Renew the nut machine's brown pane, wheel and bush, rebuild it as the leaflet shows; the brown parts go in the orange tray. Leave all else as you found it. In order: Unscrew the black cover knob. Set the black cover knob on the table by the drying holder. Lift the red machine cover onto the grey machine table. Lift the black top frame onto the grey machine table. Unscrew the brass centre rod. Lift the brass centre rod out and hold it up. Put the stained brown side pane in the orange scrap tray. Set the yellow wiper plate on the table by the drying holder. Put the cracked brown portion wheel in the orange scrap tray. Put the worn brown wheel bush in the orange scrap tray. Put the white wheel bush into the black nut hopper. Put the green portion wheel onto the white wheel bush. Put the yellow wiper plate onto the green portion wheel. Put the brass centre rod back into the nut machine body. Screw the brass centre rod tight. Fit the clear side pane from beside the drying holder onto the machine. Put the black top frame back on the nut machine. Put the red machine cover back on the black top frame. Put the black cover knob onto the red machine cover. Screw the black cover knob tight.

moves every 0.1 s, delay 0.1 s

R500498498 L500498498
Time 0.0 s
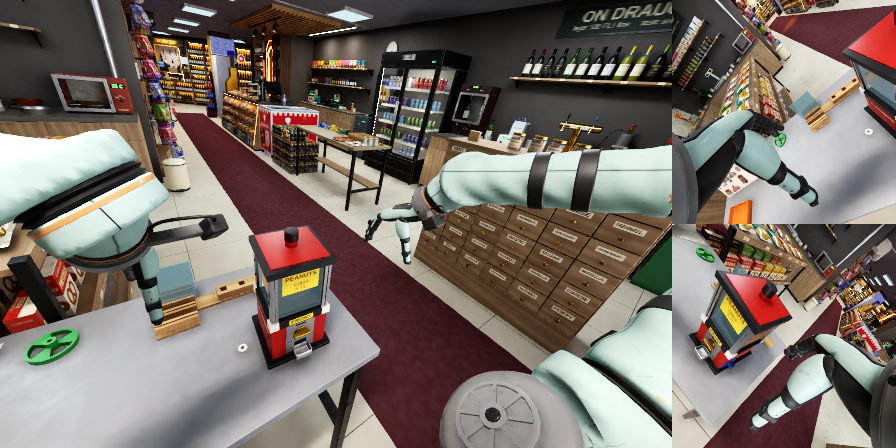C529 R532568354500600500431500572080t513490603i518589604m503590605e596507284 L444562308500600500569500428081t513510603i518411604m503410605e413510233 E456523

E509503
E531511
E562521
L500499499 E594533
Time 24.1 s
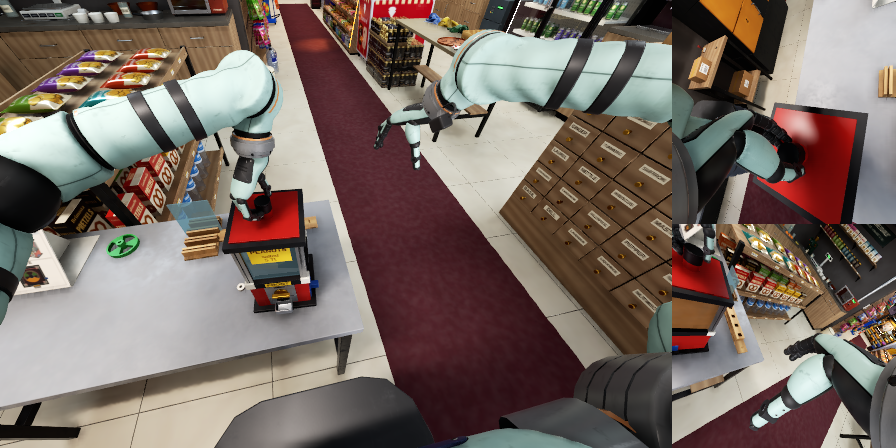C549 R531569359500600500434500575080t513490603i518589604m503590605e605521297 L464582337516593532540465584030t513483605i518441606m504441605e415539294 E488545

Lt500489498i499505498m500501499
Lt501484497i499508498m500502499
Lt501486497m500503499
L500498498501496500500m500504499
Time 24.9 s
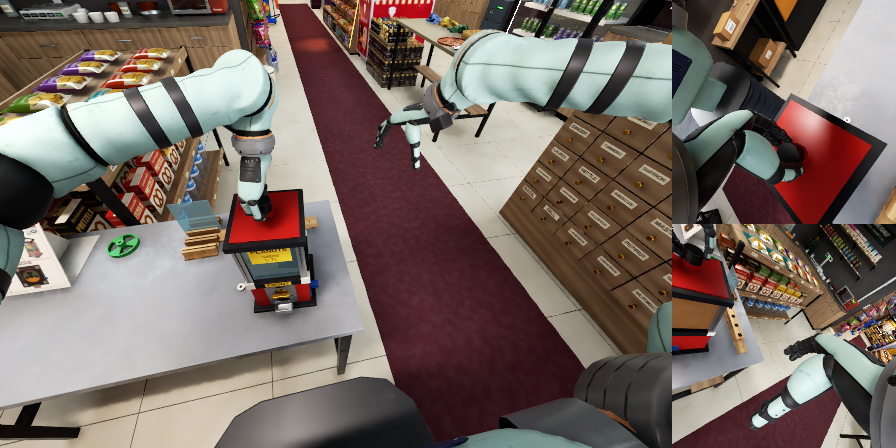C549 R531569359500600500434500575080t513490603i518589604m503590605e606521297 L464583336499593536498464593027t513482604i518442605m503442605e415537294 E488545

L502499500501444500500i499508498
L502498501501444499500
L501498501501443499500
L500498502501443500500
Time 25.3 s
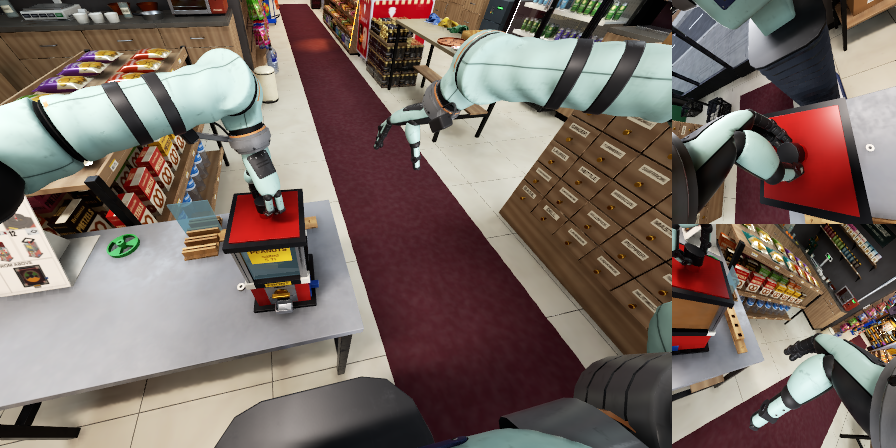C549 R531569359500600500434500575080t513490603i518589604m503590605e605521298 L464582337472593522427464558027t513482604i518442605m503441605e411534292 E488545

L500499502500444500500e490483492
L499499502500444500500
L498498503501444500500
L497498502501444500500
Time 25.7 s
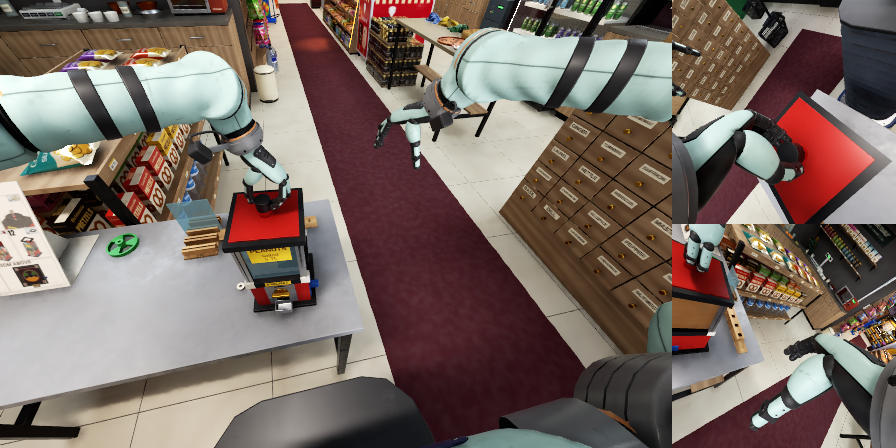C549 R531569359500600500434500575080t513490603i518589604m503590605e605521297 L465582337465593492409464482027t513482604i518442605m503441605e407527288 E488545

L496499502500443500500
L496499502500443501500
L496498500500444501500
L495498500500444501500e517470494
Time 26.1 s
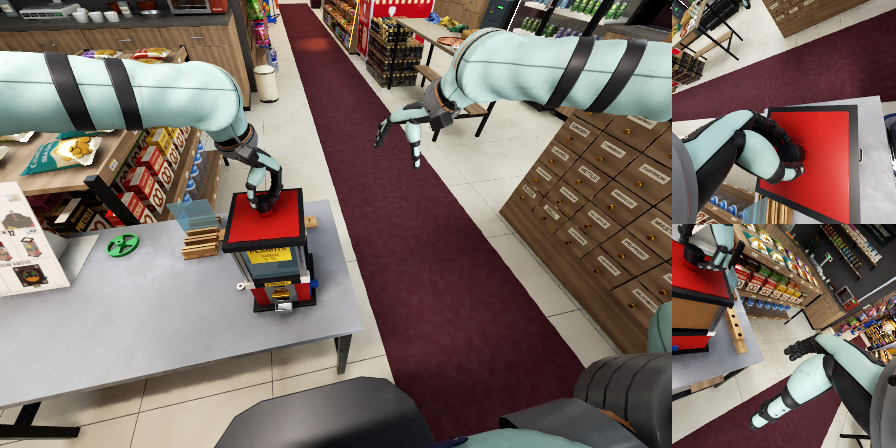C549 R531569359500600500434500575080t513490603i518589604m503590605e605521298 L464582337483593468455464418027t514482604i518442605m503441605e406517285 E488545

L495499499500443501500e523470495
L495498498500443501500e527473496
L495498497500443500500e530477497
L495499497500443500500e533480498
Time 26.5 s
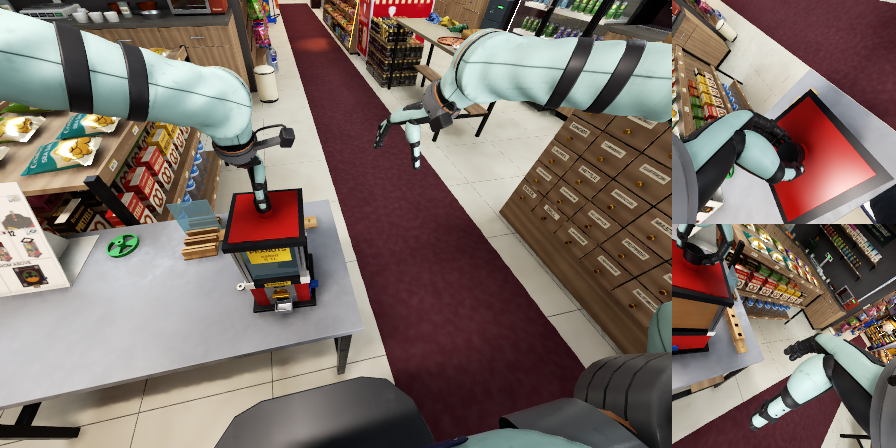C549 R531569359500600500434500575080t513490603i518589604m503590605e605521297 L464582337513593466534463413027t514482604i518442605m503441605e415504282 E488545

L495498496500444501500e529488501
L496498495500444501500t499486497m500505498e526494503
L497499495500443500500e527496503
L498498495500447500500e520502505
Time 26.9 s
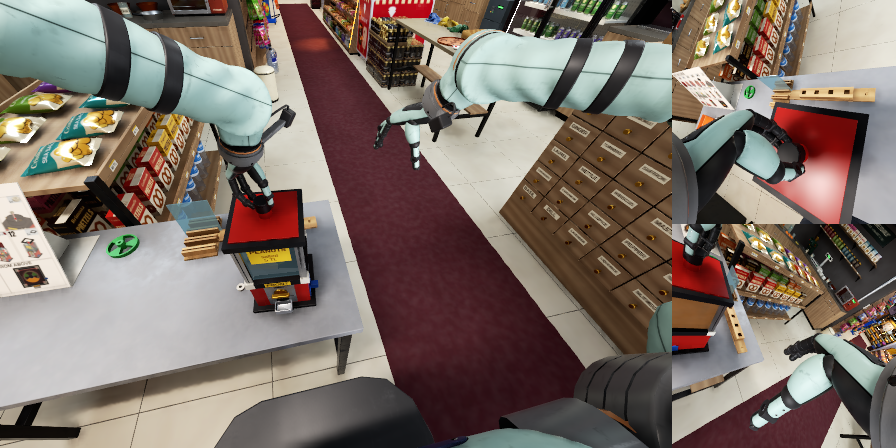C549 R530569359500600500434500575080t513490603i518589604m503590605e605521297 L463582337534593489588464470027t514482604i518442605m503442605e428498281 E488545

L499498496500468500500e509505505
hold
L499498497500499500500
hold
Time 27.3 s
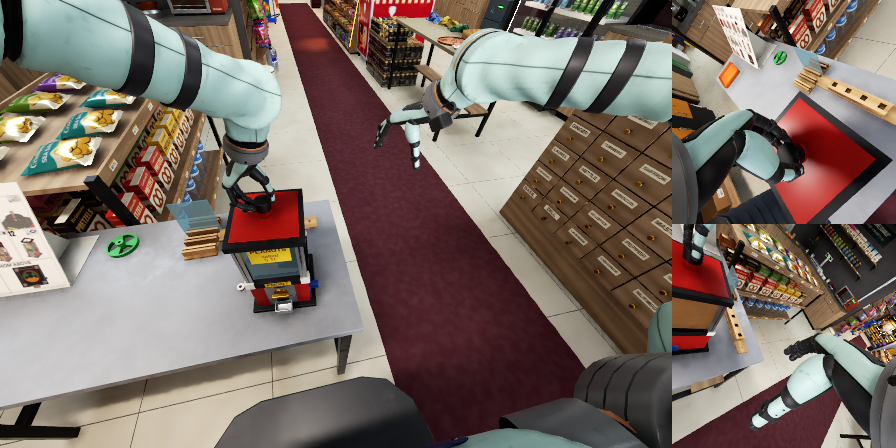C549 R531569359500600500434500575080t513490603i518589604m503590605e605521297 L463582337536593503593464507027t513482605i518442605m503442604e433497282 E488545

L499498498
hold
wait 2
Lt500487497i499507498m501503499
L499498498500503499500t500495499i500503499m500501499
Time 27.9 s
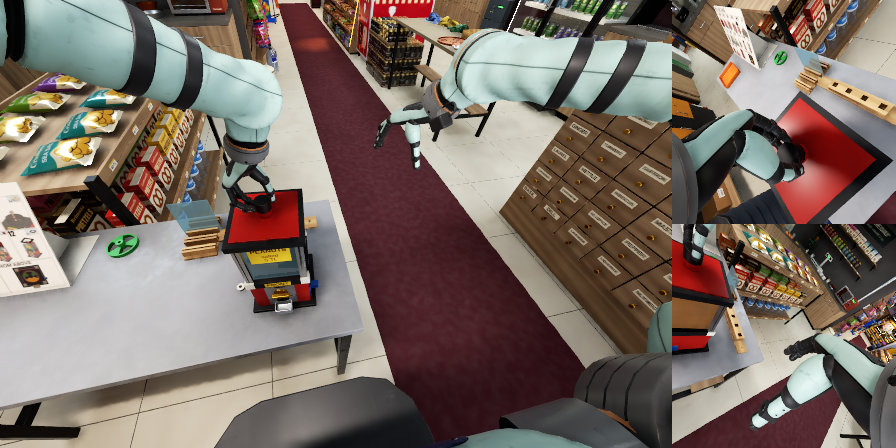C549 R531569359500600500434500575080t513490603i518589604m503590605e605521297 L463582337535593503593464507027t513482604i518442605m503442604e433497282 E488545

L499498498500506499500t500501500i500499500m500499500
L499499498500512500500t500501500i500499500
L499499499500529500500t500502500i500498500m500498500
L500498501500547499500t499502500i500498500m500497500
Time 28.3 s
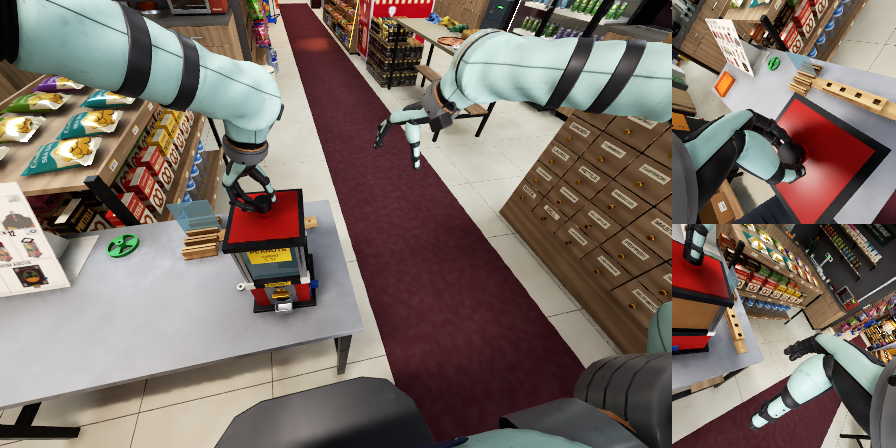C549 R531569359500600500434500575080t513490603i518589604m503590605e605521297 L463582337535594497593465493031t513484605i518441605m503441604e432498282 E488545

L500499502500554499500t499504500i500496500m500496500
L501499502500555499500t499503500
L502499501500555499500m500498500
L502499500500555499500m500498501
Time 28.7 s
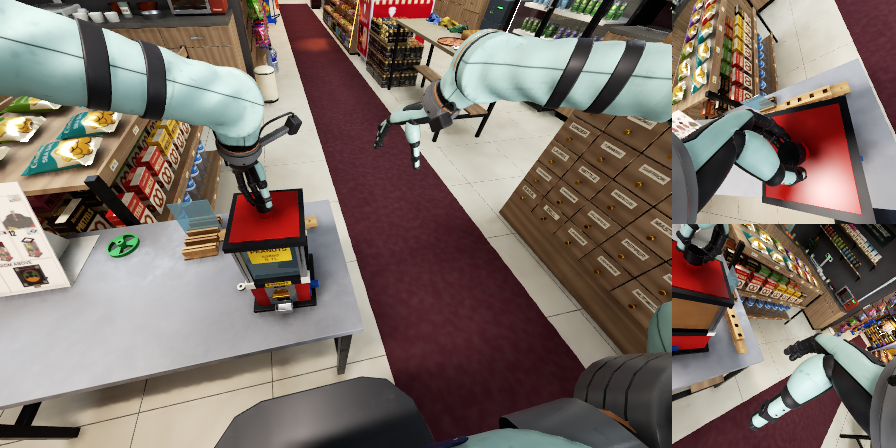C549 R531569359500600500434500575080t513490603i518589604m503590605e605521297 L464582337522593471558464427038t513487605i518437605m503437604e420503283 E488545

L502498499501555499500t500499500i500499501
L502498499501554499500
L502499498500554500500i500499500m500499500
L502499498500555500500e489525505
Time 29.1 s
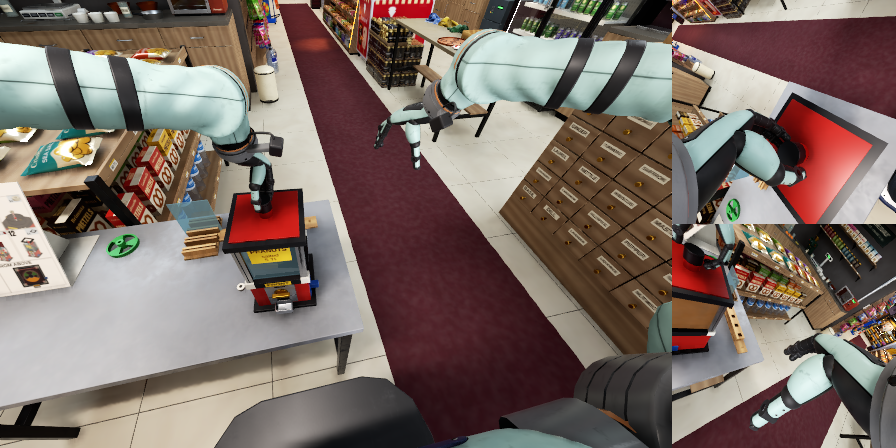C549 R531569359500600500434500575080t513490603i518589604m503590605e605521297 L464582337493593465484464408039t513487605i518435606m503436605e408514284 E488545

L502499497500555499500
L502499496499555499500
L501500496499555500500
L501499496500555500500
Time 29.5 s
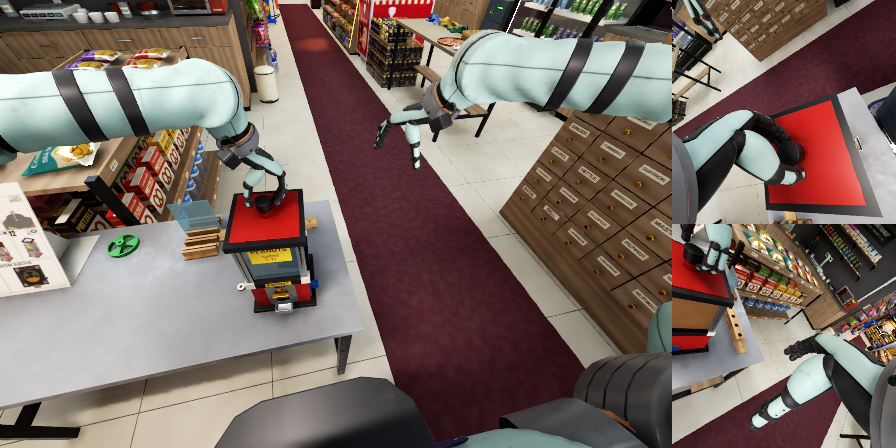C549 R531569359500600500434500575080t513490603i518589604m503590605e605521297 L465582337469593481420464452039t513487605i518435605m503435605e404525287 E488545

L500499496500555500500
L499499495500555500500
L499499495500555500500
L498499496500555500500
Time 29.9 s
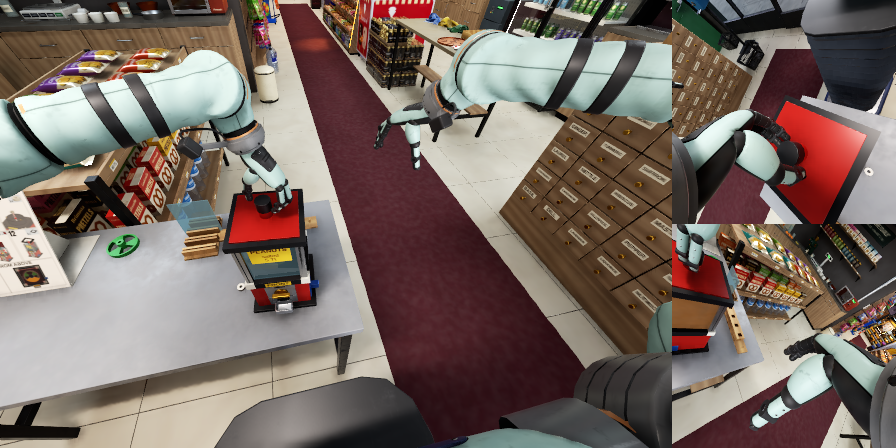C549 R531569359500600500434500575080t513490603i518589604m503590605e605521297 L464582337466593511411464528039t513487605i518435605m503435605e407534290 E488545

L498499496500555500500
L497499497501555501500
L496499497501555501500
L496498497500555501500
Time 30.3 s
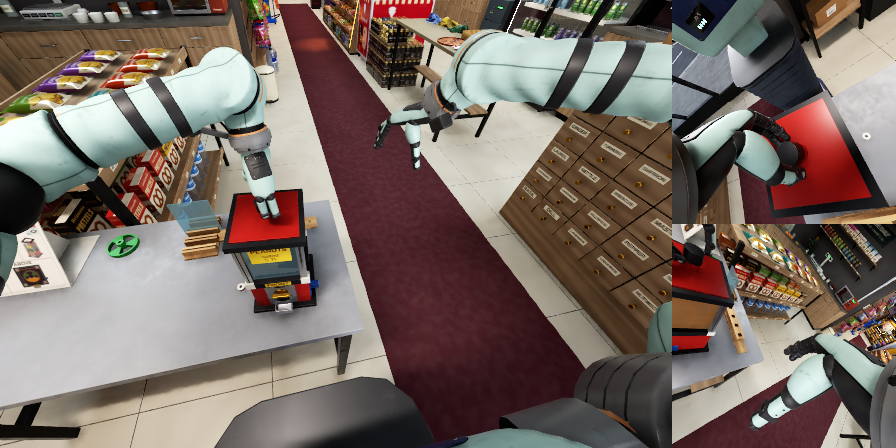C549 R531569359500600500434500575080t513490603i518589604m503590605e605521297 L464582337486593533462464585039t513487605i518435605m503435605e412539293 E488545

L496498498500555501500
L497498499500551501500e505497501
L498499499500531501500
L499499499501511501500
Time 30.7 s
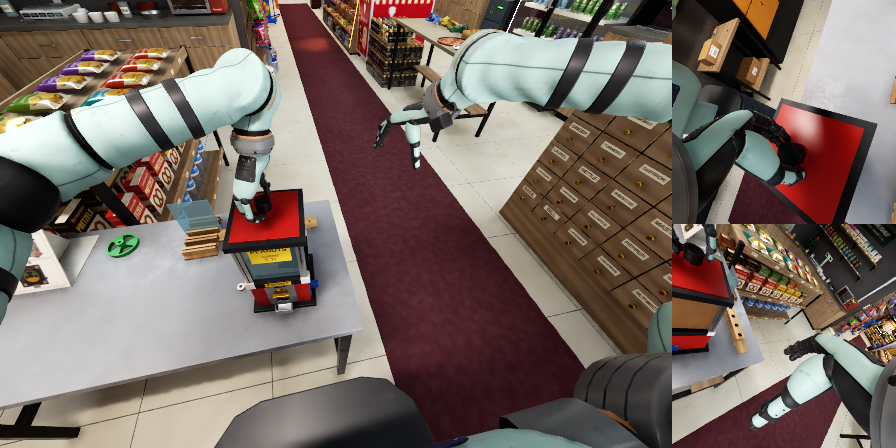C549 R531569359500600500434500575080t513490603i518589604m503590605e605521297 L464582336513593533532464588039t513487605i518435605m503435605e415539294 E488545

hold
L499498499500499500500
hold
hold
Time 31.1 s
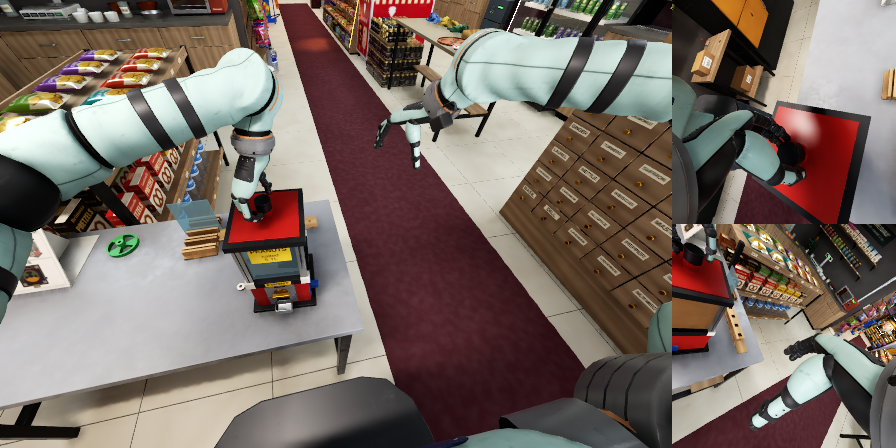C549 R531569359500600500434500575080t513490603i518589604m503590605e605521297 L464582337514593533536464586039t513487605i518435605m503435605e415539294 E488545

L499499498t500497500i500503500m500503500
Lt500494500i500505500m500505500
hold
Lt500495500i500505500m500505500
Lt500501500i500502500m500505500
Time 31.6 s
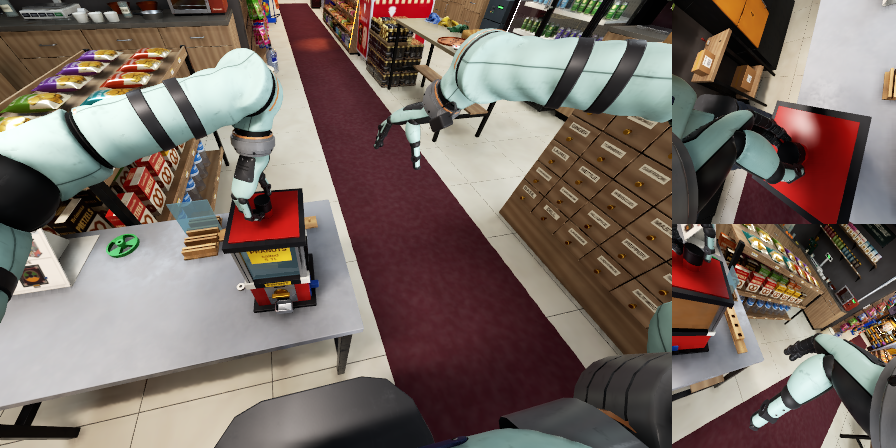C549 R531569359500600500434500575080t513490603i518589604m503590605e605521297 L464582336514593533536464586031t513483605i518439605m503440605e415539294 E488545

Lt500499500i500501500m501500500
Lt501493498i499503499m500501499
Lt501487498i499506499m500502499
L499499499500496500500t501486497i499507499m500503499
L500498498500476500500i500508498m500504499
L501498498501455500500t501486497i500508498
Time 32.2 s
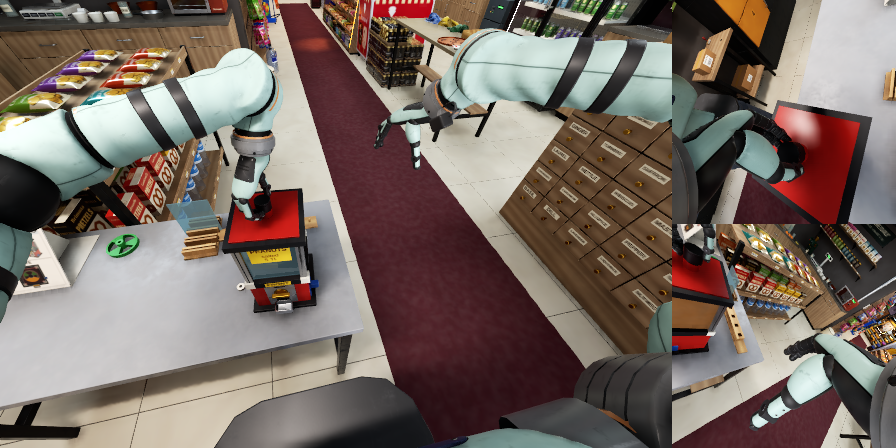C549 R531569359500600500434500575080t513490603i518589604m503590605e605521297 L464582336513593533533464587029t512482605i517440605m503440605e415539294 E488545

L502498498501446500500t502486497i500508498m500505499
L502498499500443500500t503486497
L502498500500443499500
L501498500501443499500
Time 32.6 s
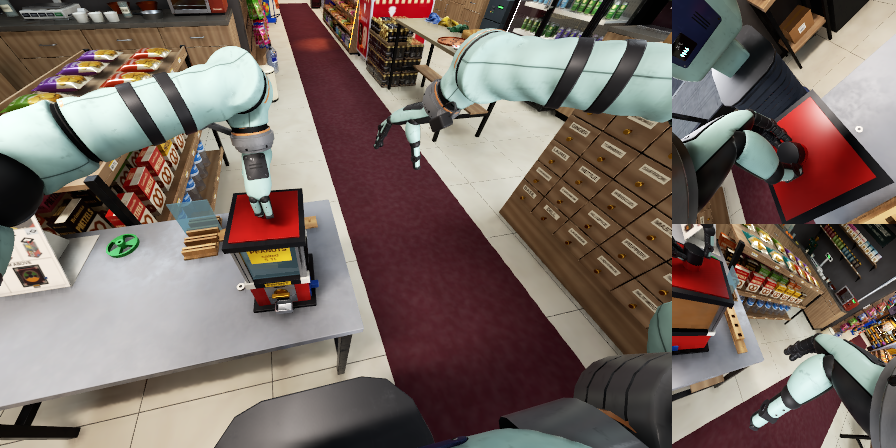C549 R531569359500600500434500575080t513490603i518589604m503590605e605521297 L464582336485593533464464586028t511481604i518441605m503441605e413535293 E488545

L500498501501443500500
L500498501501443500500e489487493
L500499501501443500500
L499498502501443500500
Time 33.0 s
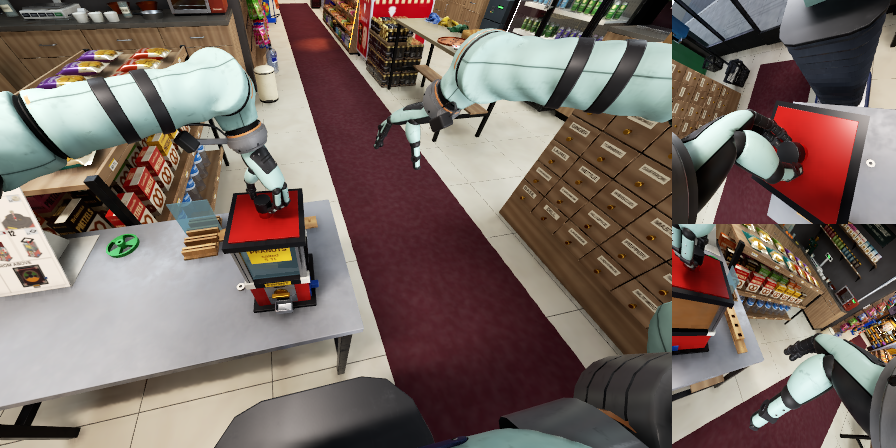C549 R531569359500600500434500575080t513490603i518589604m503590605e605521297 L464582337465593510411464527028t512481604i518440605m503441605e408531290 E488545

L498498502500443499500
L498498502500444499500e498477492
L497498501501444500500
L497498501501443501500
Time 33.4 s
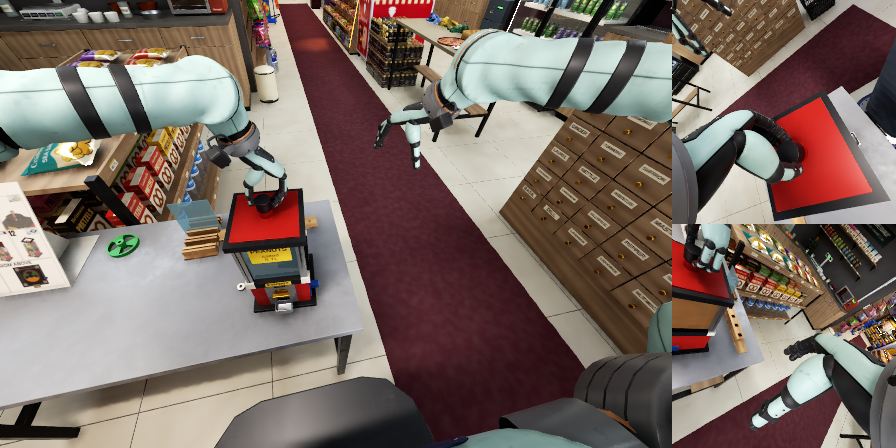C549 R531569359500600500434500575080t513490603i518589604m503590605e606521297 L465582337470593479422464449028t512481604i518440605m503441605e406522286 E488545

L497498500500443500500
L496498500500444500500e518470494
L496498499500444500500
L496498498500443501500
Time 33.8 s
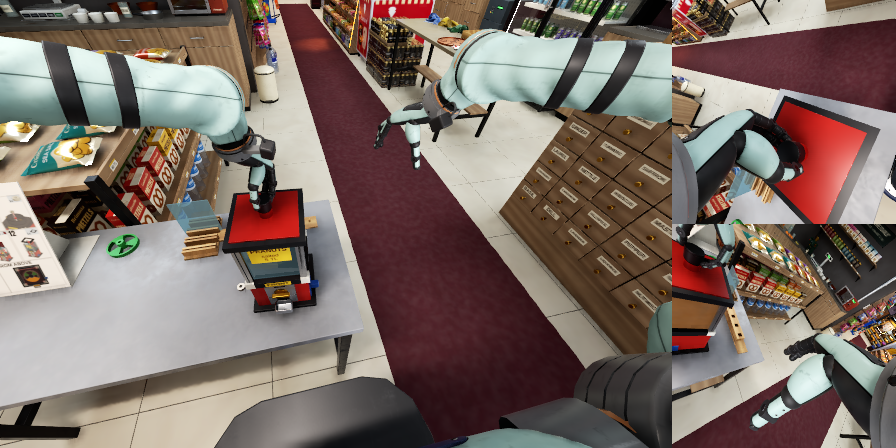C549 R531569359500600500434500575080t513490603i518589604m503590605e605521297 L464582337496593464489464408028t512481604i518440605m503441605e410510283 E488545

L496498498500443501500
L496498498500443501500
L496498497500443501500e529489501
L497498496500443500500e527493502
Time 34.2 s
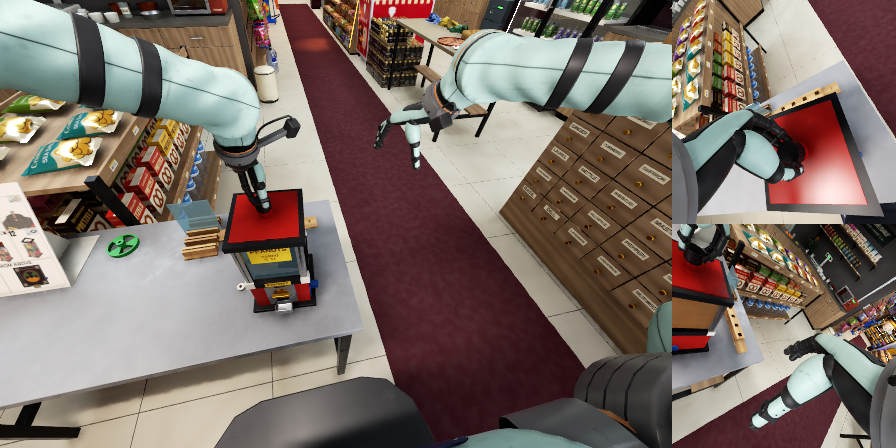C549 R531569359500600500434500575080t513490603i518589604m503590605e605521298 L464582337525593473564463432028t512481605i518440605m503442605e423499282 E488545

L497498496500444500500e527495502
L498498496500448501500e520501504
L498498497500467501500e509504504
L498498498t504486496i499508498m501504498
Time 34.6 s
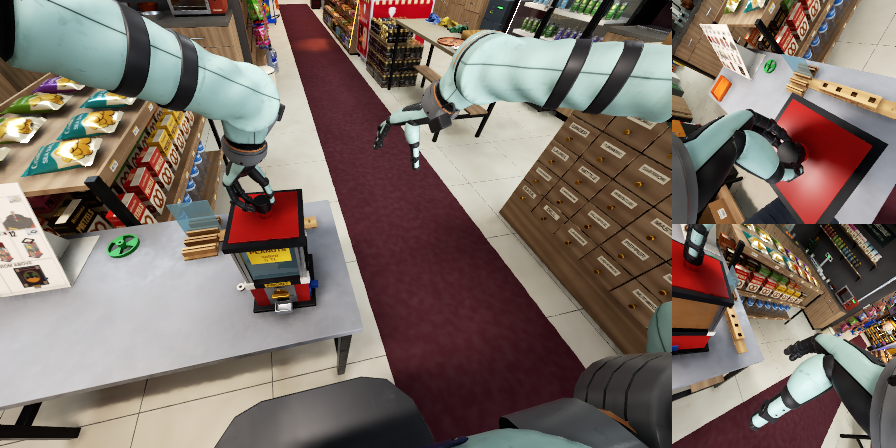C549 R530569359500600500434500575080t513490603i518589604m503590605e605521298 L463582337536593501593464503028t512481605i518441605m503442605e433497282 E488545

hold
hold
L499498498500500500500
hold
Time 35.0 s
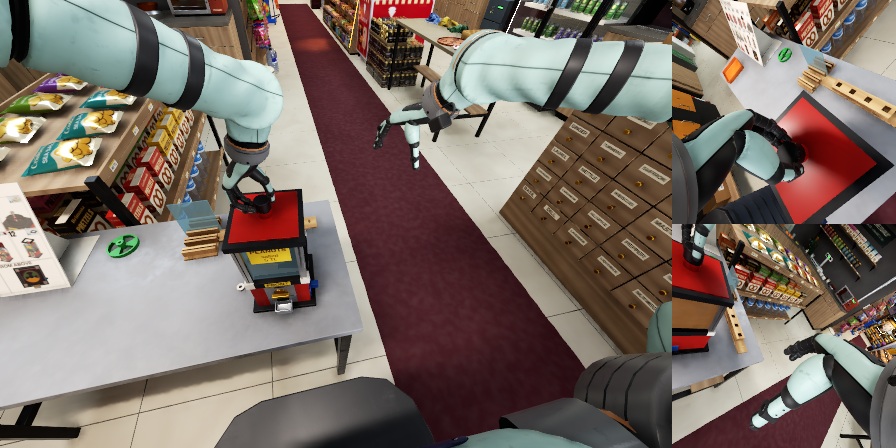C549 R530569359500600500434500575080t513490603i518589604m503590605e605521297 L463582337535594505593465512028t513482604i518441605m503442605e434497282 E488545

hold
hold
L498498499500502499500t502488498i499506499m500503499
L498498499500504499500t501495499i500503499m500501499
L498498499499506499500t500501500i500499500m500499500
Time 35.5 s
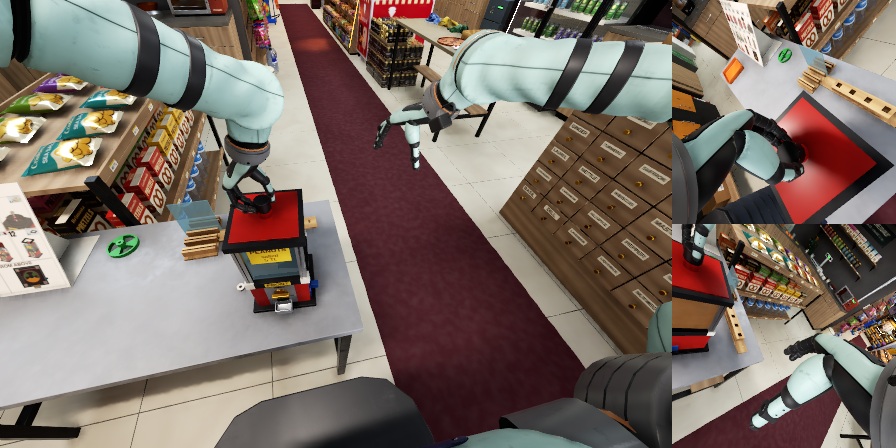C549 R531569359500600500434500575080t513490603i518589604m503590605e605521297 L463582337535594505593465511028t513482604i518441605m503442605e434497282 E488545

L498498499499511499500
L499498500500529499500t500501500i500498500m500498500
L500498501500547499500t500501500i500497500m500497500
L500499501500554499500t500503500i500496500m500496500
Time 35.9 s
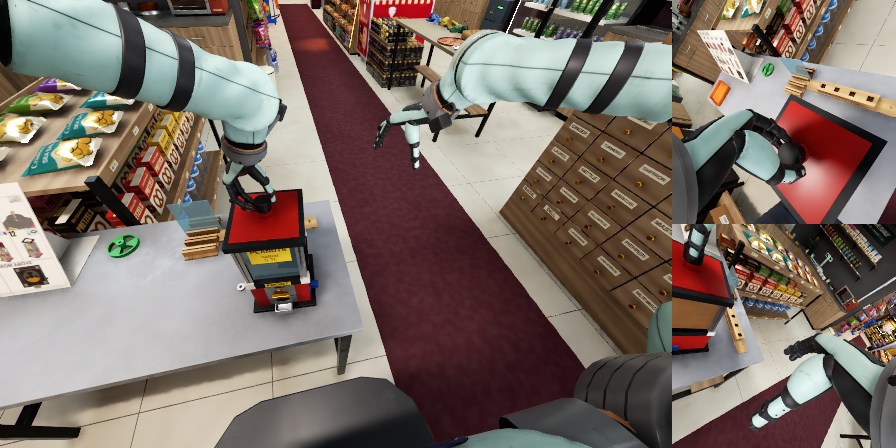C549 R531569359500600500434500575080t513490603i518589604m503590605e605521297 L463582337535593493591464481032t513484604i518439605m503440605e430498283 E488545

L501499501500556499500i500498500
L501499501500556499500
L502499500500556499500t499500500m500498500
L503499499500555499500i500499500
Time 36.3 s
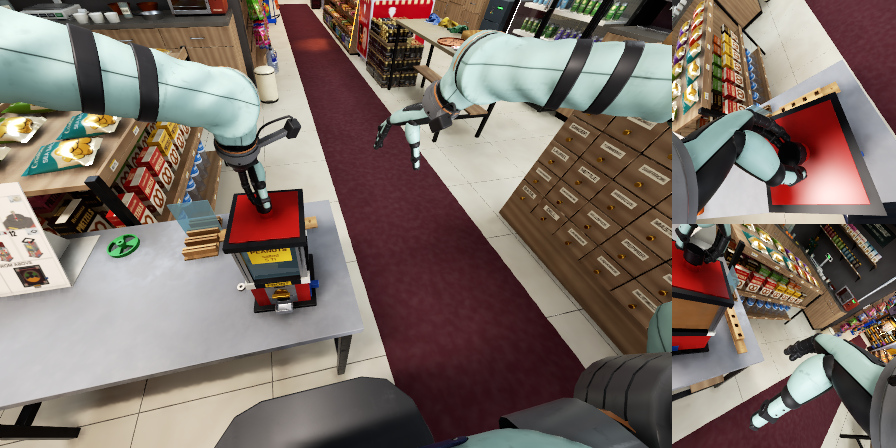C549 R531569359500600500434500575080t513490603i518589604m503590605e605521298 L464582338518593468546464419038t513487604i518436605m503437605e417505283 E488545

L503499499500555499500
L502498499501555499500e481526503
L502498498501555499500
L502499497500555500500
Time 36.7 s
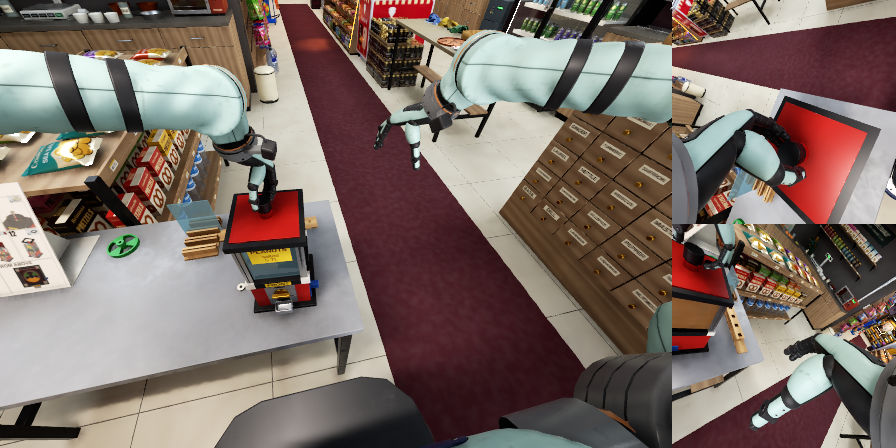C549 R531569359500600500434500575080t513490603i518589604m503590605e605521297 L464582338488593466470464412039t512487604i518436605m503435605e407516285 E488545

L501500497499555500500
L501499496499555499500
L501499496500555499500
L500499496500555500500
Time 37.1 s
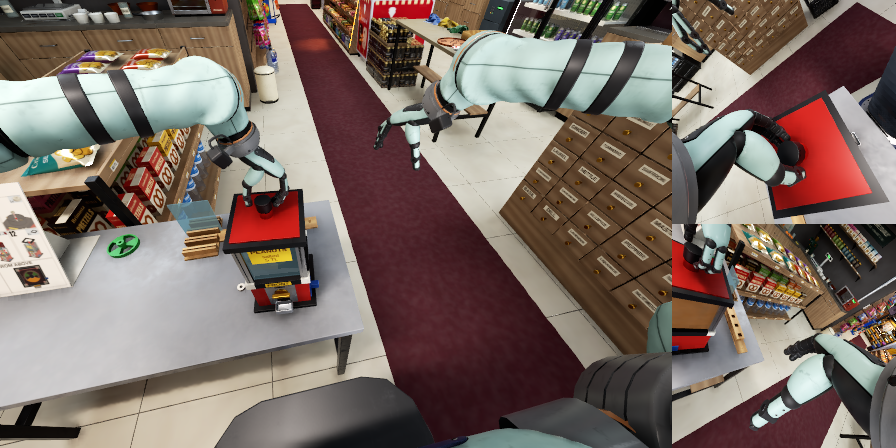C549 R531569359500600500434500575080t513490603i518589604m503590605e605521297 L464582337467593486414464465039t512487604i518435605m503435605e404528287 E488545

L499499495500555500500
L499499495500555500500
L499499496500555500500
L498499496500555500500
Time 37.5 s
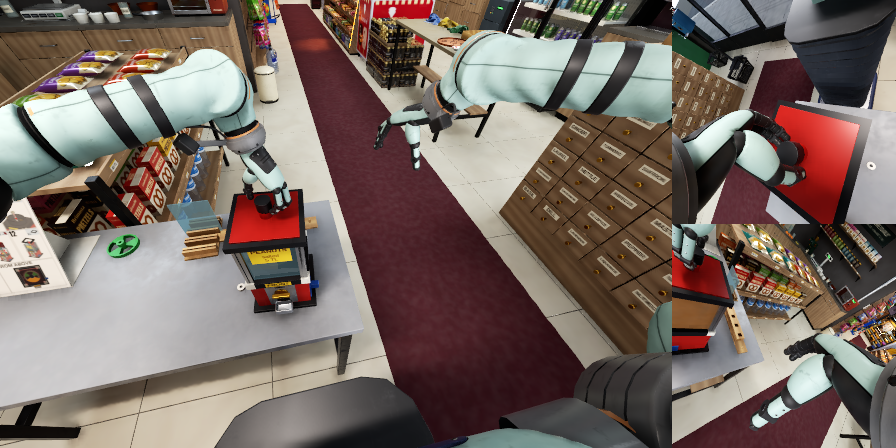C549 R531569359500600500434500575080t513490603i518589604m503590605e605521297 L464582337468593516416464542039t512487604i518435605m503435605e408536291 E488545

L497499496501555501500
L497499497501555501500
L496498498500555501500
L496498498500555501500
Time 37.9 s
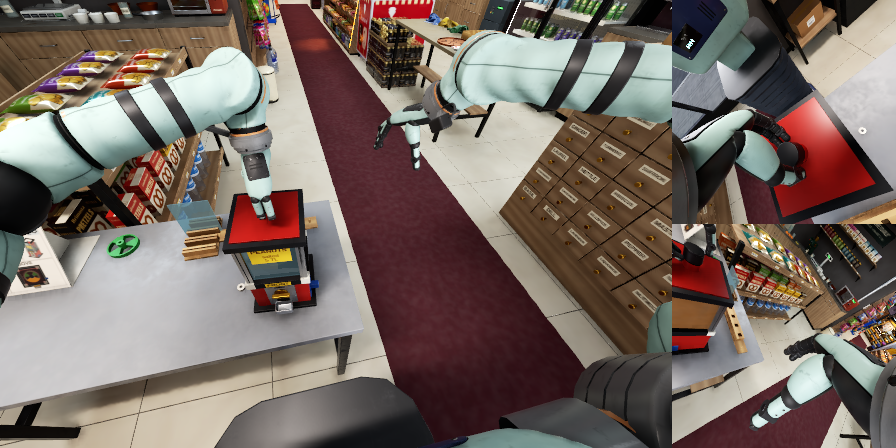C549 R531569359500600500434500575080t513490603i518589604m503590605e605521297 L464582337492593535476464590039t512487604i518435605m503435605e413539293 E488545

L497498499500551501500e505499501
L498499499501532501500
hold
L499498499500501500500
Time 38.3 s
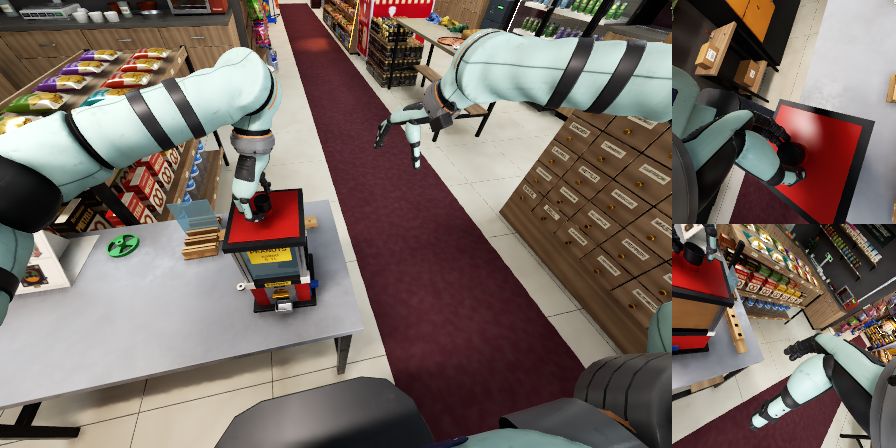C549 R531569359500600500434500575080t513490603i518589604m503590605e605521297 L464582336512593534531464588039t512487604i518435605m503435605e415539294 E488545

hold
hold
L499499498t500497500i500502500m500503500
Lt500495500i500504500m500505500
Lt500495500m500505500
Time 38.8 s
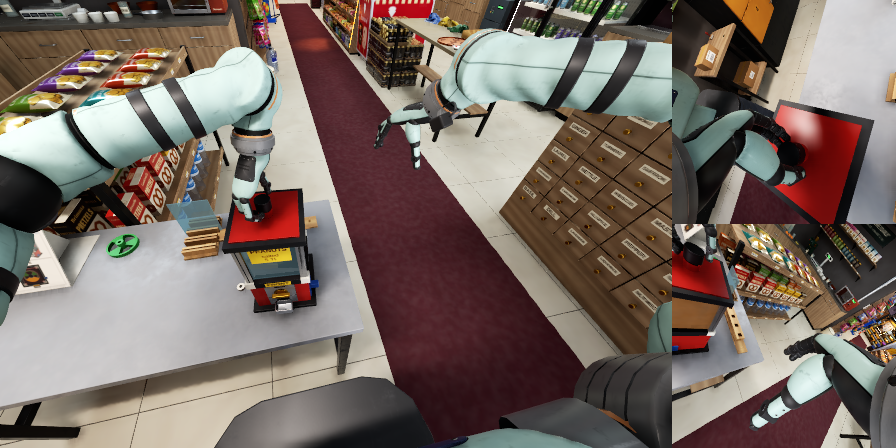C549 R531569359500600500434500575080t513490603i518589604m503590605e605521297 L464582336512593534531464588036t512485605i518436605m503437605e415539294 E488545

Lt500495500i500504501m500505500
Lt500501500i500504501m500505500
Li500504500m500505500
Lt501494499i499502499m500501499
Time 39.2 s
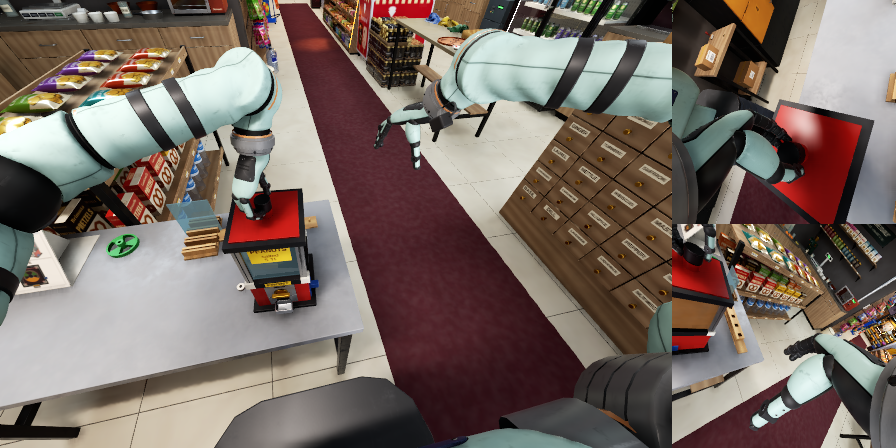C549 R531569359500600500434500575080t513490603i518589604m503590605e605521297 L464582336512593534531464588030t512484605i518440606m503442606e415539294 E488545

Lt501487498i499504499m500501499
L499499499500496500500t501483496i499507498m501502498
L500498498500476500500t501485497m501504499
L501498498500454500500t502485497i500508498m500506499
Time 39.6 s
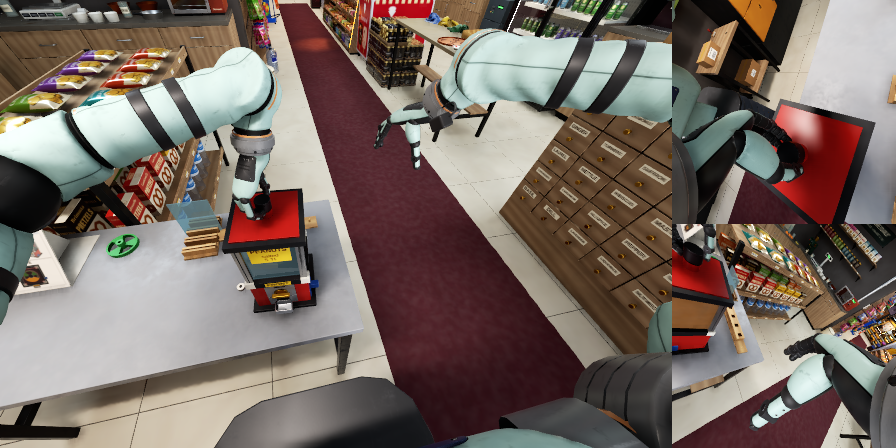C549 R531569359500600500434500575080t513490603i518589604m503590605e605521297 L464582336510593534525464590028t512481604i518441605m503441605e415539294 E488545

L502498498501445500500t502486497
L502499499501443500500
L502499500500443500500
L501498501500443500500
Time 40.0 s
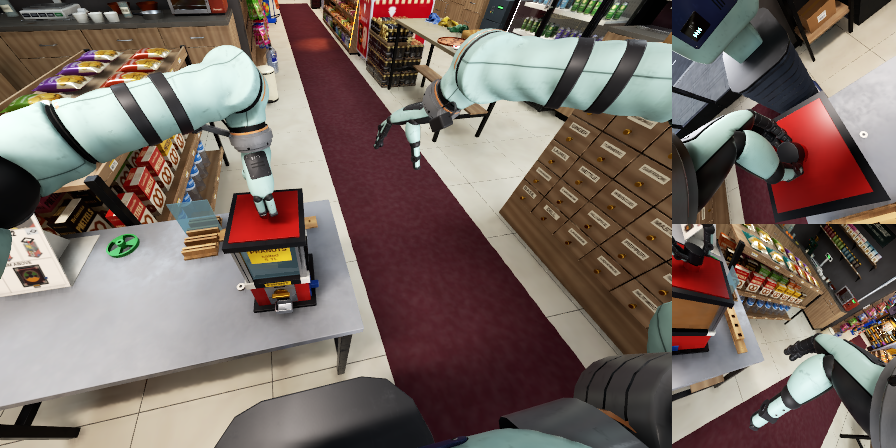C549 R531569359500600500434500575080t513490603i518589604m503590605e605521297 L464582337480593530450464579027t512481604i518441605m503441605e413536293 E488545

L501498502501443500500
L500499502501443500500
L499498502501444500500
L499498502501443500500
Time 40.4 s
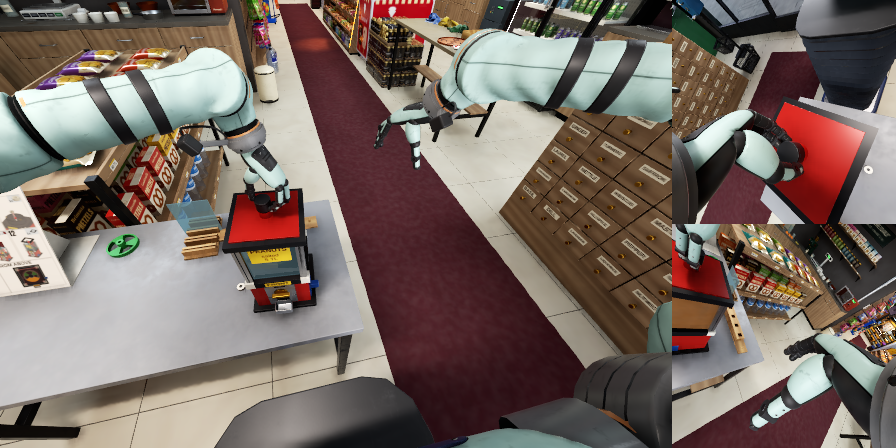C549 R531569359500600500434500575080t513490603i518589604m503590605e605521297 L464582337464593504408463512027t512481604i518441605m503442606e408532290 E488545

L498498502501443499500e494477491
L497498502501443499500
L496498501500444500500
L496498501500444500500
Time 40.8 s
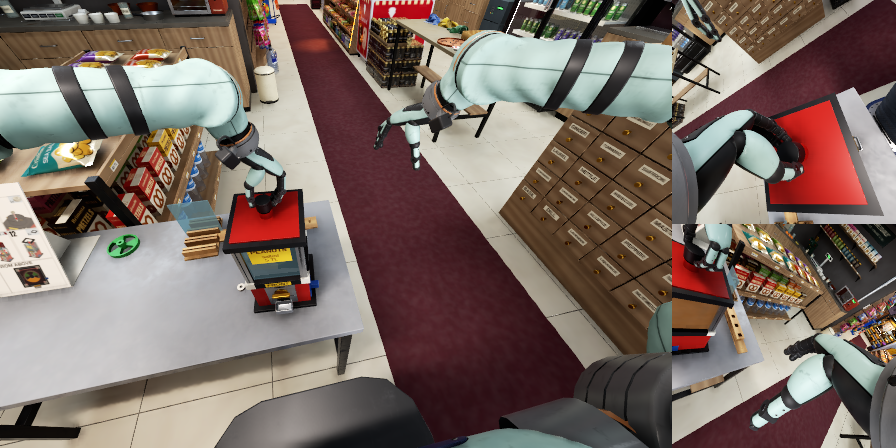C549 R531569359500600500434500575080t513490603i518589604m503590605e605521298 L464582337474593475431464437027t513481605i518441605m503442606e405523287 E488545

L496499500501443501500
L495498499500443501500
L495498499500443500500
L495498498500443500500e527474497
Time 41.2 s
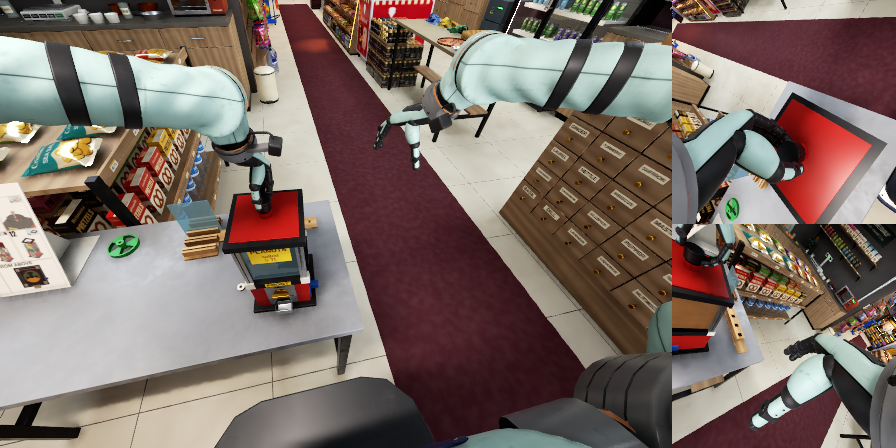C549 R531569359500600500434500575080t513490603i518589604m503590605e605521298 L464582337502593463504463407027t513481605i518441605m503442606e409511284 E488545

L496498497500443501500e532475498
L496498497500443501500e533480499
L496498497500444501500e533484499
L497498496500444501500
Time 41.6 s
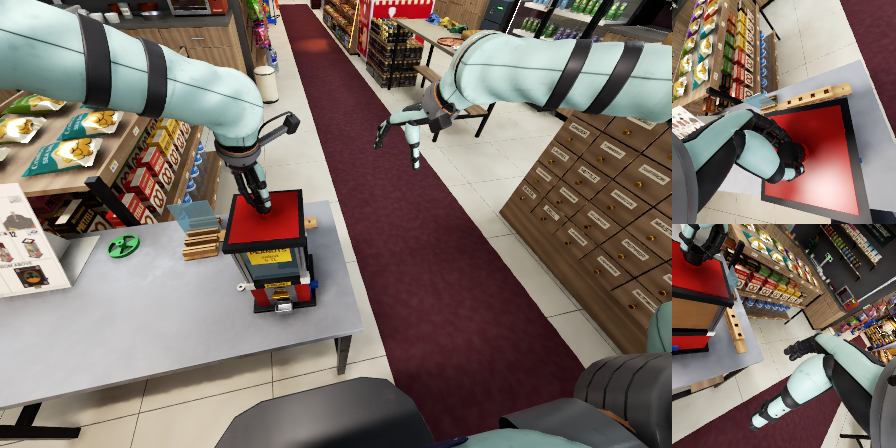C549 R531569359500600500434500575080t513490603i518589604m503590605e605521298 L463582337529593478574463444027t513481605i518441605m503442606e421501282 E488545

L497498496500444500500
L498498496500447500500e521500503
L498498497500468501500e509504504
L498498498500489500500
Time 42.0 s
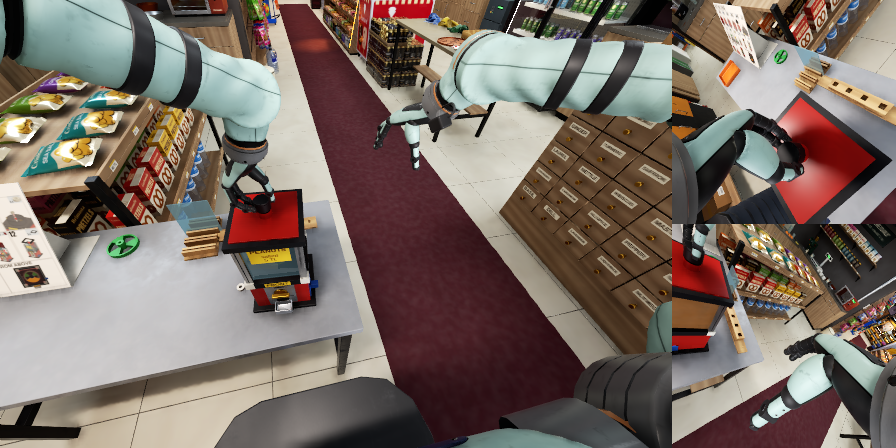C549 R530569359500600500434500575080t513490603i518589604m503590605e605521298 L463582337536593505592464513027t513482605i518441605m503442606e433497282 E488545

hold
L498498498500501500500
L499499498500500500500
hold
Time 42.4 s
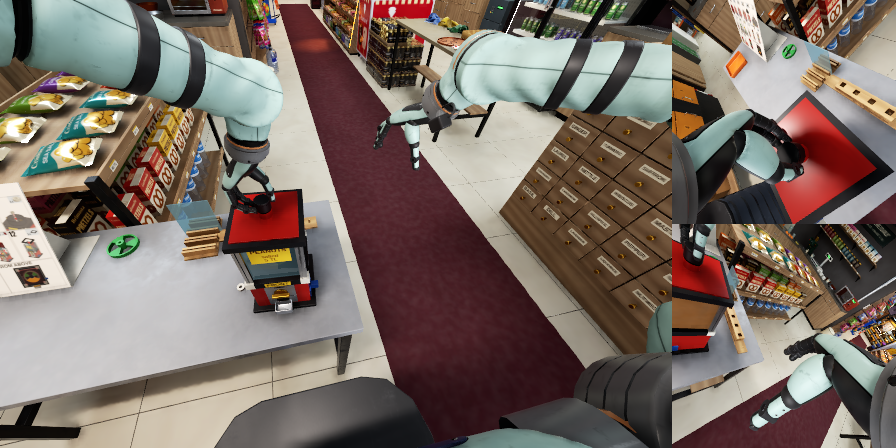C549 R530569359500600500434500575080t513490603i518589604m503590605e605521297 L463582337535593507592464518027t512482605i518442605m503442606e434497282 E488545

hold
hold
L499499498500500500500
hold
hold
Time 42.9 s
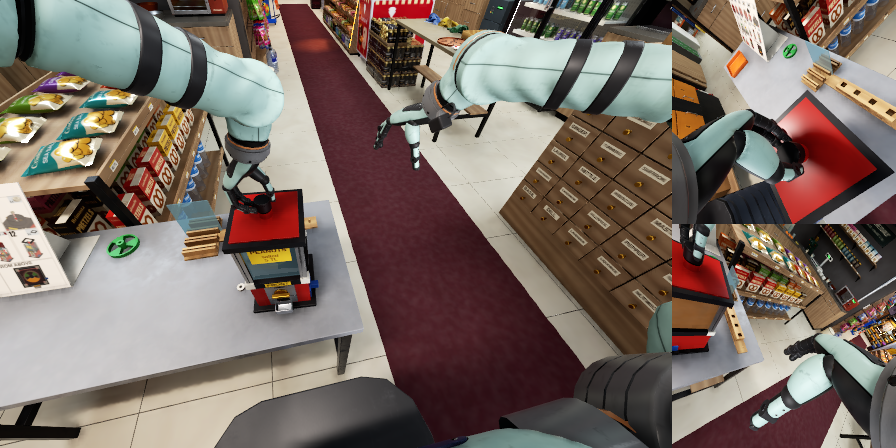C549 R531569359500600500434500575080t513490603i518589604m503590605e605521297 L463582337535594507592465518027t512482605i518442605m503442606e435497283 E488545

hold
Lt501486497m501505498
L498498499500502499500t500493499i500503500m500502499
L498498499500504499500t500501500i500499500m499500500
L498498498500506500500m500499500
L498498499500511500500t500501500i500498500m500498500
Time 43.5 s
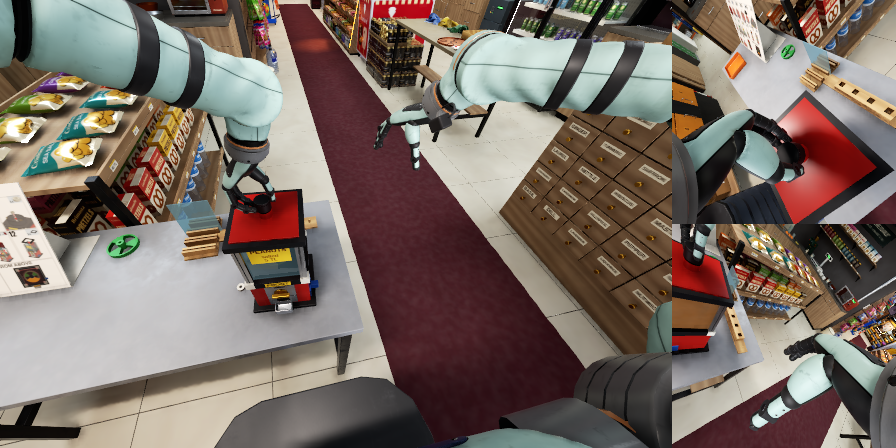C549 R531569359500600500434500575080t513490603i518589604m503590605e605521297 L463582337535593506592464516029t512483605i518441605m503442606e434497283 E488545

L499499500500529500500t500501500i500498500m500497500
L500499501500546499500t499502500i500496500m500496500
L500498501500554499500t499504500i500496500m500494500
L500498501501555499500t500502500
